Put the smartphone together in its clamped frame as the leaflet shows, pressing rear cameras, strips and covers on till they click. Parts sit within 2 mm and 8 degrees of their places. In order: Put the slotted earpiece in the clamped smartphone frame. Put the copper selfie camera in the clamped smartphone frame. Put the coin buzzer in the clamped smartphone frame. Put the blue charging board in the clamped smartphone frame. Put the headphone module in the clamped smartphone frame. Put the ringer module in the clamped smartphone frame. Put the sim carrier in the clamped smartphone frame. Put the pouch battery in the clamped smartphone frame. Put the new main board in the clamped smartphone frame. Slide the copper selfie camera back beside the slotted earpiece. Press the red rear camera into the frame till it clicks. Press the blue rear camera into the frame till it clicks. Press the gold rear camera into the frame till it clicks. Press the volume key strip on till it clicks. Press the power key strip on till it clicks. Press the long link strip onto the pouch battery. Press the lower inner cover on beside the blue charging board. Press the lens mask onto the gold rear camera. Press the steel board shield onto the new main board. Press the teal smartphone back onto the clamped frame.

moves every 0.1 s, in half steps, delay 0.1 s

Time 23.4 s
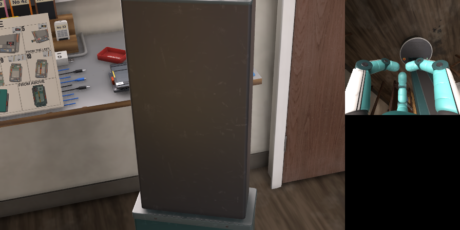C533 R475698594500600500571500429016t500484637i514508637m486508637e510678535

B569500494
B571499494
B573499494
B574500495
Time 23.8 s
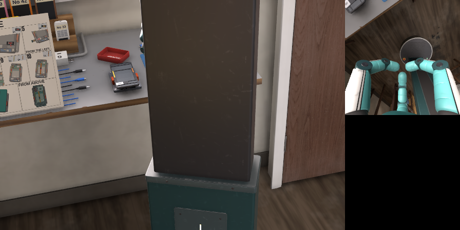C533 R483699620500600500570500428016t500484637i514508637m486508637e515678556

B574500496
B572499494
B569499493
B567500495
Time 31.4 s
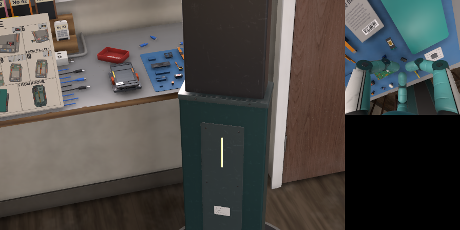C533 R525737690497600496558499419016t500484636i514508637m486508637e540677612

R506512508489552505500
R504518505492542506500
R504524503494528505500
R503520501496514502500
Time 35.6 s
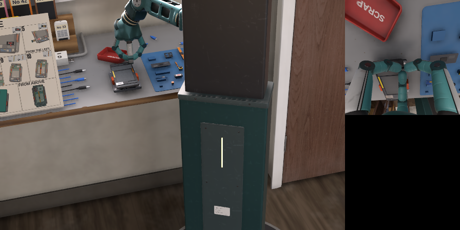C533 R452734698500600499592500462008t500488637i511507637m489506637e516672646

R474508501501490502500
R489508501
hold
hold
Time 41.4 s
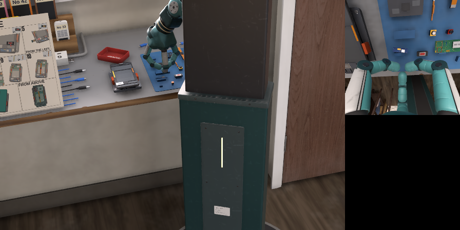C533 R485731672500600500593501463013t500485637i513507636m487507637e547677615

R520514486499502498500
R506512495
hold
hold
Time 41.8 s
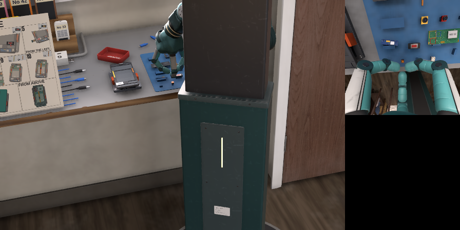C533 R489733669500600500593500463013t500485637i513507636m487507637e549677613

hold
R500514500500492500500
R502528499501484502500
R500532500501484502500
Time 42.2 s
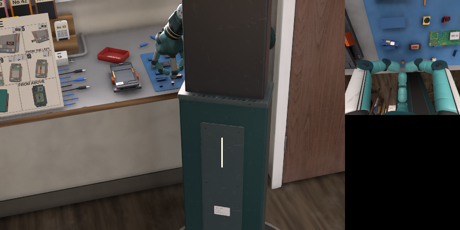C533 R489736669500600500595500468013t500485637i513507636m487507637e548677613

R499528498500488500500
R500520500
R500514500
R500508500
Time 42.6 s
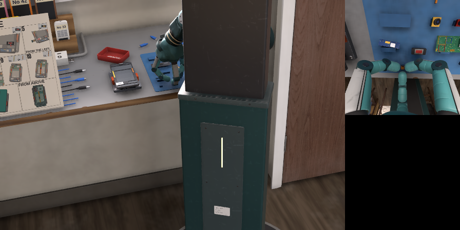C533 R489741669500600500596500473013t500485637i513507636m487507637e548677613

hold
R500502500
Rt500503500i498499500m503498500
R500500500t500505500i496498500m505497500
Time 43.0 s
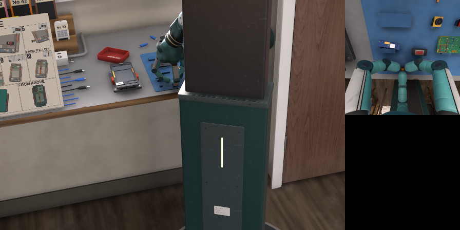C533 R489742669500600500596500473013t500485637i513507636m487507637e548677613

Rt500505500
Rt500505500i496498500m505497500
Rt500505500i496498500m505497500
Rt500501498i497498498m503498498
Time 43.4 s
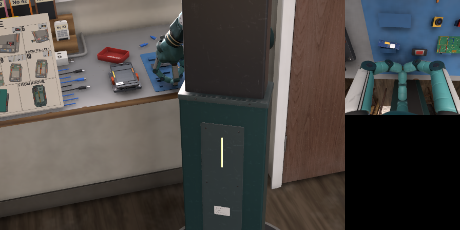C533 R489741669500600500596500473004t500490638i510506638m492505638e548677613

Rt500503496i495497495m505497495
hold
hold
R500498500t500503498
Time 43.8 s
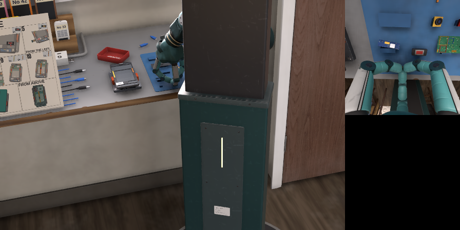C533 R489741669500600500596500473004t500490636i510506637m492505637e548677613

R500494500
R500490500
R500488500
R500486500
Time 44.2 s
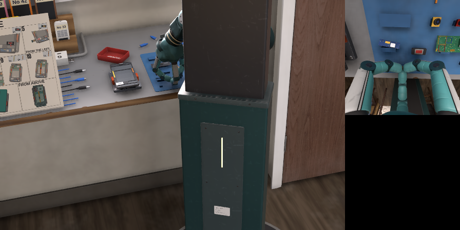C533 R489740669500600500596500473004t500490637i510506637m492505637e548677613

R500488500
R500492500
hold
hold
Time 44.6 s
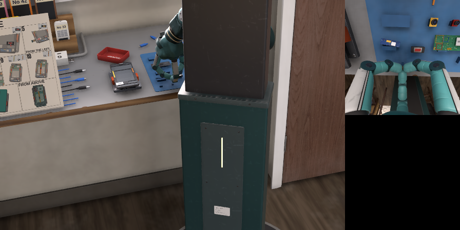C533 R489738669500600500596500473004t500490637i510506637m492505637e548677613

Ri496497497m504498497
R496500502
R484496512i495497496m505498496
R467494525
R445492542
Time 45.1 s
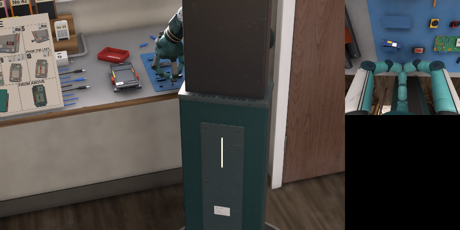C533 R487737671500600500596500473004t500490637i510506637m492505637e546677616

R428492557500502500500
R414490566i494496495m505497496
R409490570500502500500t500504497m506497496
R409490570i493496495m506497495
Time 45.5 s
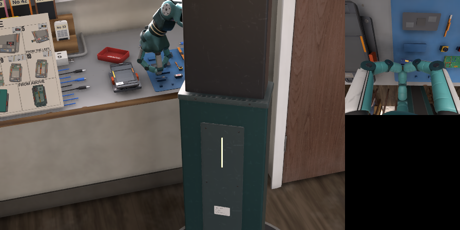C533 R472736683500600500596500472004t500490637i510506637m492505637e532677632

R412490567501502502500t500505497i492495494m507496495
R423490557
R438492547501502502500
R460500532
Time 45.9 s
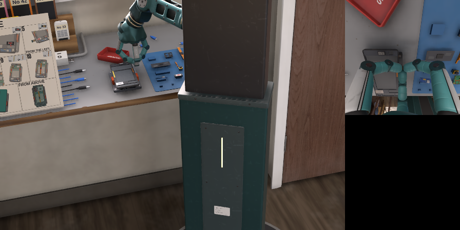C533 R456734695500600500596500471004t500490637i510506637m492505637e520673643

R476506518
R490506507
hold
hold
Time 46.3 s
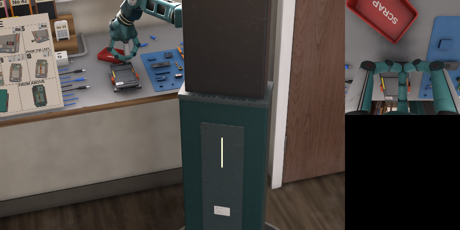C533 R450735700500600500596500470004t500490637i510506637m492505637e514670648

R502508499
R502514499
R500512500
R500506500
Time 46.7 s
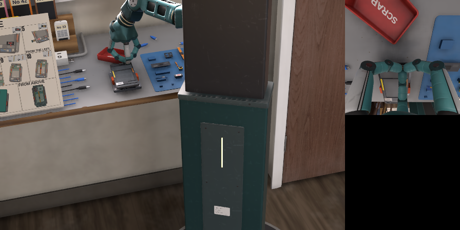C533 R450737699500600500595500470004t500490637i510506637m492505637e514670648

R498504501
hold
hold
R499504498
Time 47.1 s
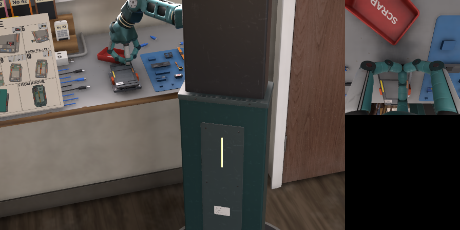C533 R450737700500600500595501470004t500490637i510506637m492505637e514670649

R501504497
R503504496
R504504498
R503504501
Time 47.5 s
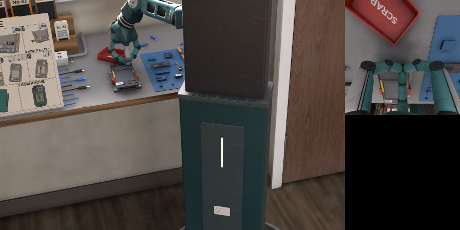C533 R450737700499600501595501470004t500490637i510506637m492505637e514670648

hold
R501504502
hold
R500506500t500504497i494496495m505498496
Rt500501499i498499499m502499499
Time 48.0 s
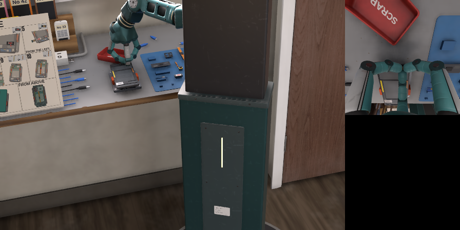C533 R450737700499600500596501470004t500490637i510506637m492505637e514670649

R500506500499500498500t500499500i501500500m499500500
Rt500498500i501501500m499501500
Rt500497500i502501500m498501500
Rt500496501i503502500m497502500
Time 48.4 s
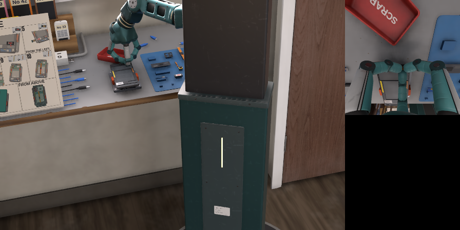C533 R450737700500600500595500470006t500490635i510506636m491505637e513670649

Rt500495502
hold
Rt500496502
R500500500t500496502
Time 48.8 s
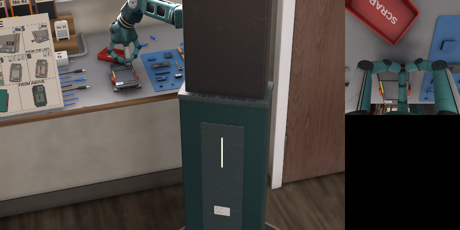C533 R450737700500600500595500470012t500487635i513508636m488507637e513670649

R500498500t500496503
R500488500
R500478500
R500470500t500501500i499500500m499501500
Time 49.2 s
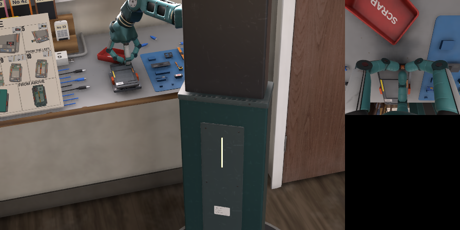C533 R450736700500600500596500470014t500483638i513508636m488507637e514670649

R500470500t500502499
R500482500
R500494500
Rt500501499
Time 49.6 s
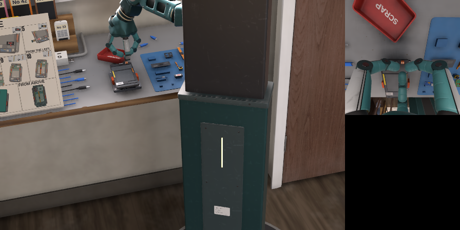C533 R450731700500600500596500470013t500485637i513507636m487507637e514670648

hold
R504500498t500500499i501500501
R517500490500494500500i501500500
R533500482500486500500
R554500470500478500500
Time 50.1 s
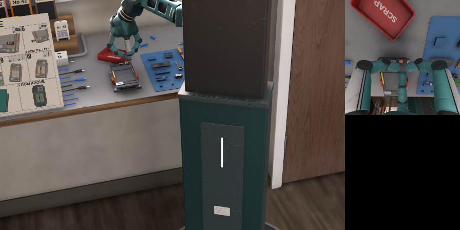C533 R452731698500600500596500473014t500485636i513508637m487507637e515671647

R570500460500472500500
R585502450500466500500
R592502447500464500500
R596504445499462498500
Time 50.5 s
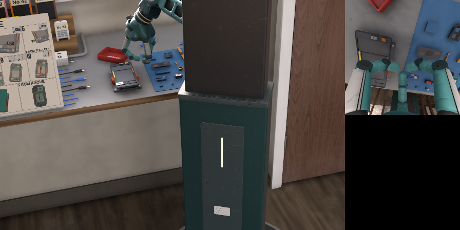C533 R470731688499600501600501498014t500485636i513508636m487507637e529677636

R596504445497460499500
R592502447497462499500
R589502450499464498500
R577502457499468498500
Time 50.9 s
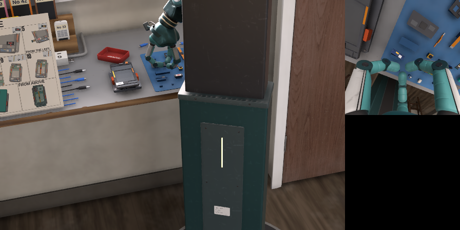C533 R487731678499600500598501522014t500485636i513508636m487507637e537678627

R564504463499474498500
R542510477499484498500
R523516489499492498500
R509512496499496498500
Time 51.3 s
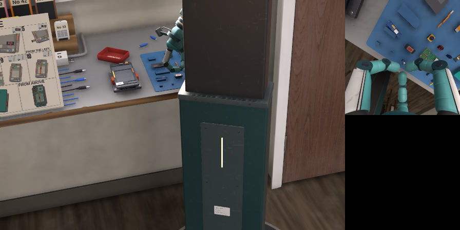C533 R499733671499600500593501538014t500485636i513508636m487507637e542678617

hold
hold
hold
R502498499499500498500t500494500i505503500m495503500
R503496501501498497500t500489501i510506500m490506500
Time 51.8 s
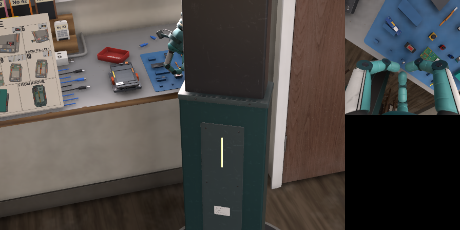C533 R499734671500600500592500539014t500485636i513508636m487507637e542678617

R505496502504496494500t500484501i514508500m486508500
R508498503505494493500t500484505i516509507m484509507
R510500502505492491500t500483513i515509514m487508512
R510502502506492488500t500487514i509505513m488507514
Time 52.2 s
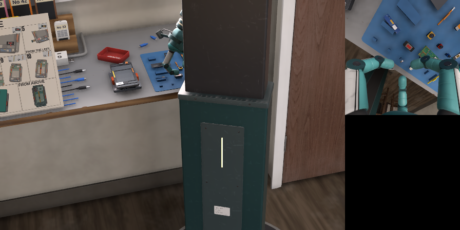C533 R500733671503600502591496541044t500469638i526515638m474515638e542678617

R511502504507490488500i507504510m492505510
R513502505507490488500t500498504i503502504
R512502503506490488500
R512502503505490487500
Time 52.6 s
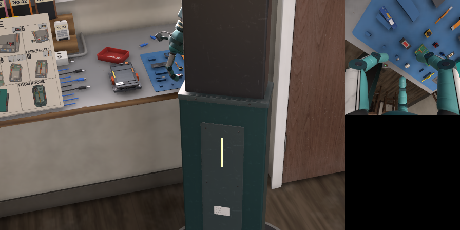C533 R503734672513599508587485547071t500457653i538522652m461522653e542678618

R511502504505490487500t500499500
R510504502506492488500
R505506502
R503508501501498497500t500499500
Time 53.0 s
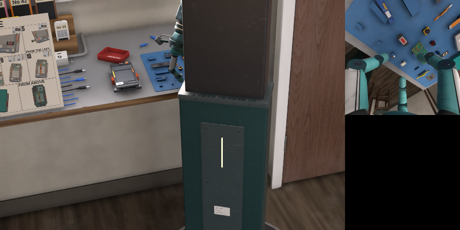C533 R506734673520597513582476552072t500456653i538522652m461522653e543678618

R502508499
R500508500
R500508500
R500506500
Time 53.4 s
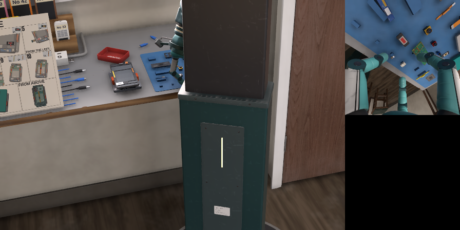C533 R506736673521597513582476552072t500456653i538522652m461522653e542678618

R500504500
R500504500
R501502502
R503502501
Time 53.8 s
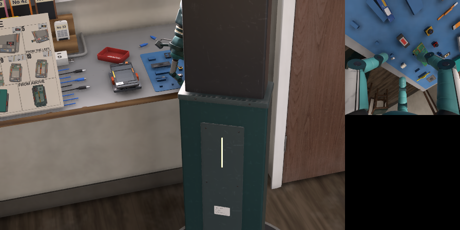C533 R506737673521597513582476552072t500456652i538522652m461522653e542678618

R505502502
R507502501
R508502503
R507502501t500501500
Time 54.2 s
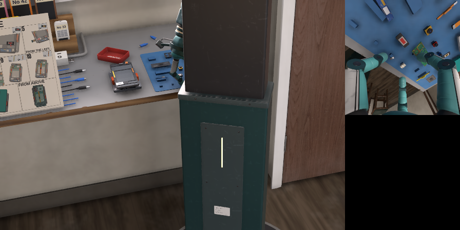C533 R507737673520597513582476552073t500455652i538522652m461522653e542678618

R507502501
R507502501t500502500
hold
R504502500
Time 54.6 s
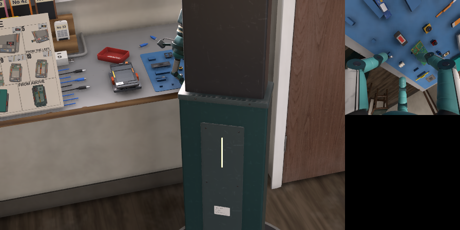C533 R508737673520597513582476552073t500455652i538522652m461522653e542678618

hold
hold
hold
hold
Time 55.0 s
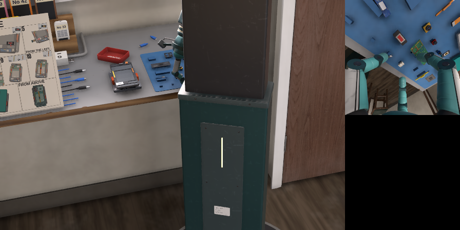C533 R508737673520597513582476552072t500455652i538522652m461522653e543678617

hold
hold
hold
R503502501
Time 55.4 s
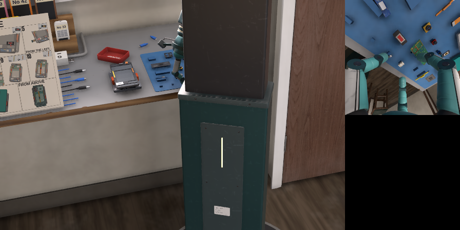C533 R508737673520597513582476552072t500456652i538522652m461522653e543678617

R505502502
hold
R503502501502500499500
R503502501
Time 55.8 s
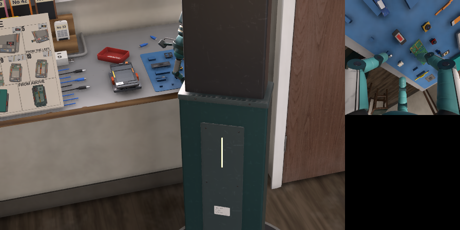C533 R509737674520597513582476552072t500456652i538522652m461522653e543678617

Rt500502500
hold
R503502501
hold
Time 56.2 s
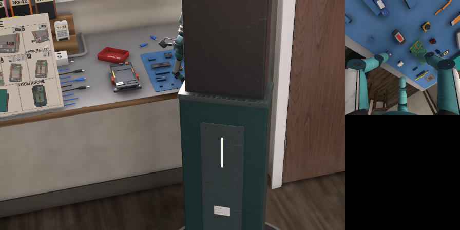C533 R509737674520597513582476552072t500456652i538522652m461522653e543678617

hold
hold
hold
Rt500501500
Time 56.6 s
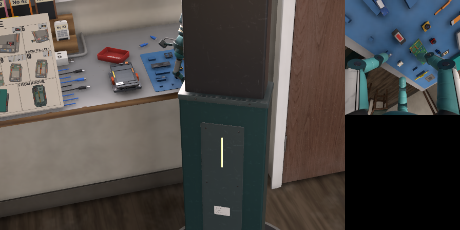C533 R509737674520597513582476552072t500456652i538522652m461522653e543678617

hold
R503502501
R506504499
R508504498
R510504497
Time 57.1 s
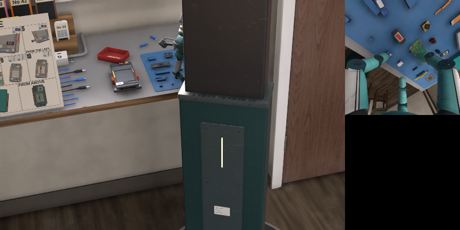C533 R509737674520597513582476552072t500456652i538522652m461522653e543678617

R512504497
R513502496
R513502496
R512502497
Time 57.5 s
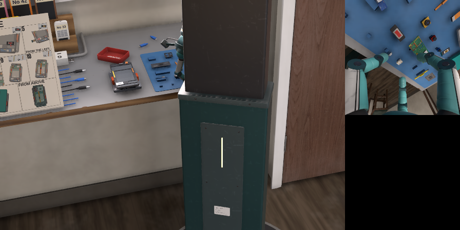C533 R511737673520597513582476552072t500456652i538522652m461522653e543678616

R510502497
R510502497
R509502496t500500501
R507502497
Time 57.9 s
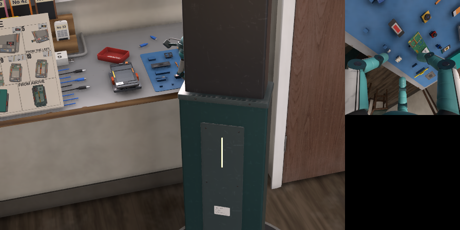C533 R513737673520597513582476552072t500456652i538522652m461522653e544677614

R507498497t500499500
R505494497t500502496i498499496m503498496
R502492499t500507490i493496489m508496489
R498490501t500510486i490494485m510494484
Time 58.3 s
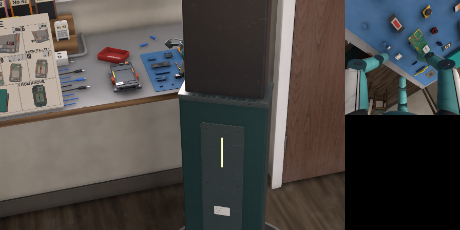C533 R514736672520597513582476552071t500457652i538522652m462522652e544677613

R497490499t500511488i490494489m509495488
R495492498496500502500t500509493i491495494m509495494
R490496498495500504500t500506497i491495498m509495498
R487498500495500509500i491495499m510494499
